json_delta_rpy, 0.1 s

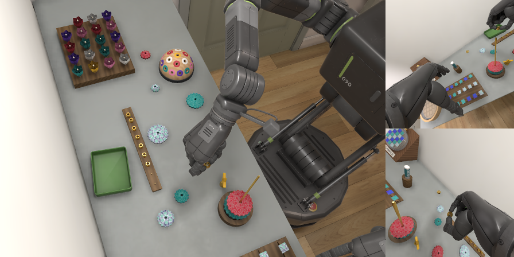R 638 -32 210, 0 14 -99, 99 14 2, 4, tips 17 32 105, 18 59 108, 6 43 69, -10 41 61, -21 40 55. L 534 277 293, -2 -8 -100, -98 20 0, 96, tips 15 12 123, 21 -106 124, 4 -106 125, -13 -107 122, -28 -104 102. Camera 901 168 978, -34 -34 -88, -82 56 9

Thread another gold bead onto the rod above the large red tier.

{"right": {"position": {"x": -9.4, "y": 13.5, "z": 16.2}, "grip": 0.02}}
